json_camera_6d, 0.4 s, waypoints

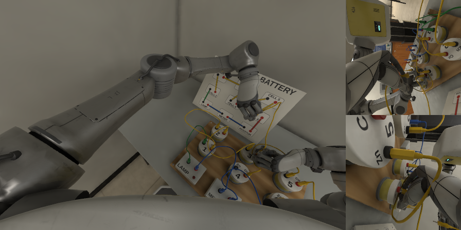R 356 162 541, -49 -21 84, -80 48 -35, 7, tips 17 34 122, 18 67 124, 7 46 75, -11 43 71. L 314 6 475, 61 74 28, 58 -66 48, 0, tips 18 -39 121, 19 -61 123, 7 -48 67, -11 -47 60. Base. Camera 617, 0 -59 -81
{"right": {"position": [0.356, 0.162, 0.541], "rotation": [0.335, 0.849, 0.409, -0.804, 0.484, -0.345], "gripper": 0.007, "thumb": [0.017, 0.034, 0.122], "index": [0.018, 0.067, 0.124], "middle": [0.007, 0.046, 0.075], "ring": [-0.011, 0.043, 0.071]}, "left": {"position": [0.314, 0.006, 0.475], "rotation": [-0.544, 0.129, 0.829, 0.577, -0.660, 0.482], "gripper": 0.000, "thumb": [0.018, -0.039, 0.121], "index": [0.019, -0.061, 0.123], "middle": [0.007, -0.048, 0.067], "ring": [-0.011, -0.047, 0.060]}, "base": [0.000, 0.000, 0.000]}

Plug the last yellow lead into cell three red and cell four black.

{"right": {"position": [0.356, 0.143, 0.518], "rotation": [0.333, 0.851, 0.406, -0.803, 0.482, -0.351], "gripper": 0.009, "thumb": [0.017, 0.034, 0.122], "index": [0.018, 0.067, 0.124], "middle": [0.007, 0.048, 0.084], "ring": [-0.011, 0.044, 0.075]}, "left": {"position": [0.313, 0.005, 0.476], "rotation": [-0.545, 0.131, 0.828, 0.576, -0.659, 0.484], "gripper": 0.000, "thumb": [0.015, -0.050, 0.118], "index": [0.021, -0.050, 0.118], "middle": [0.007, -0.048, 0.068], "ring": [-0.011, -0.046, 0.060]}, "base": [0.000, 0.000, 0.001]}
